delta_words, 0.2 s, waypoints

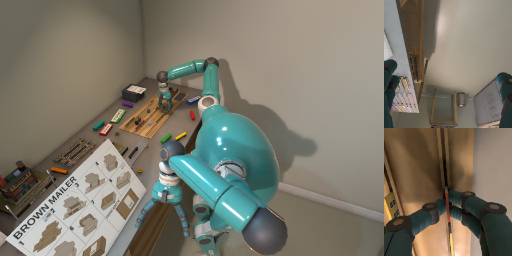R -119 837 1212, 8 100 -3, 92 -9 -39, 0, tips 0 -8 144, 12 6 146, -12 7 146. L -47 659 334, -9 88 -47, 98 -1 -20, 126, tips 0 75 145, 12 -74 147, -12 -74 147. Base. Camera 866, 4 63 78, 100 -6 0

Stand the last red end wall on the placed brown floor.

R right 0t500524485i500481490m500481490 B500500500
